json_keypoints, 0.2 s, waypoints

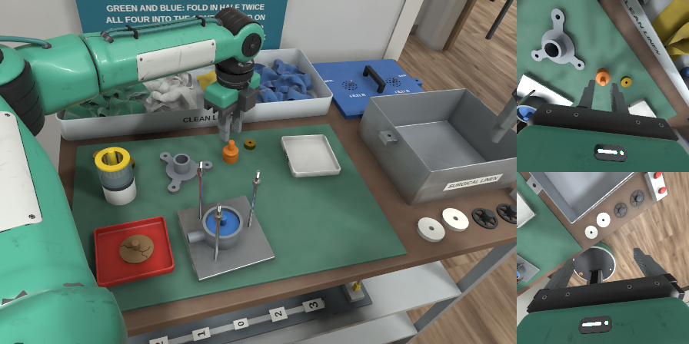R 570 -221 260, 0 0 -100, 0 -100 0, 110. L 670 267 87, 0 -1 -100, 87 -50 1, 29. Base. Camera 77 190 591, 70 1 -72, 13 -98 12
{"right": {"points": [570.4, -220.5, 379.6, 570.3, -155.7, 259.5, 570.2, -285.7, 259.6]}, "left": {"points": [670.7, 268.5, 206.7, 691.5, 254.6, 86.8, 649.3, 279.0, 86.6]}, "base": [0.0, 0.0, 0.000]}

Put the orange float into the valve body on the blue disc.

{"right": {"points": [570.6, -220.6, 379.4, 570.5, -155.7, 259.4, 570.4, -285.7, 259.5]}, "left": {"points": [670.6, 267.0, 189.6, 691.3, 253.2, 69.7, 649.1, 277.5, 69.5]}, "base": [0.0, 0.2, 0.000]}
